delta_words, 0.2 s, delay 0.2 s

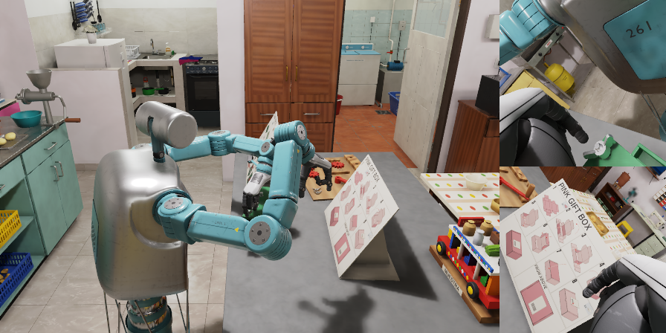R 193 548 1051, 0 100 0, 91 0 42, 55, tips 15 -1 125, 15 94 125, 6 44 74. L 1 712 1214, -5 100 -4, 48 6 88, 24, tips 15 -20 124, 15 -74 125, 6 -44 71. Base. Camera 854, 0 41 91, 100 1 0

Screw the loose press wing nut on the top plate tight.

R close 1t500501500i500500500m500500500 L left 2 up 1 near 9 tipaway 1 open 1t500500500i500500500m500500503 B500500500
